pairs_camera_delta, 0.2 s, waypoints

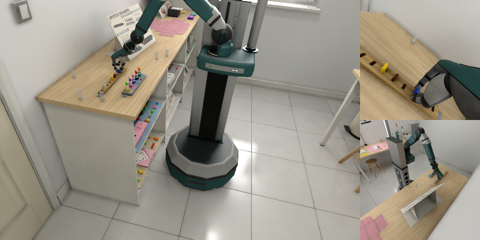R -369 -301 1462, -9 84 54, -97 -20 15, 3, tips 15 33 124, 16 57 125, 6 44 72. Base. Camera 1526, 6 -78 -62

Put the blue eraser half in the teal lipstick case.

position x=+1 y=-9 z=-7 grip=-3 thumb thumb_x=+1 thumb_y=+7 thumb_z=-1 index index_x=+1 index_y=-6 index_z=-1 middle middle_x=+0 middle_y=+0 middle_z=-2 | base forward=+0 left=+0 turn_left=+0.0
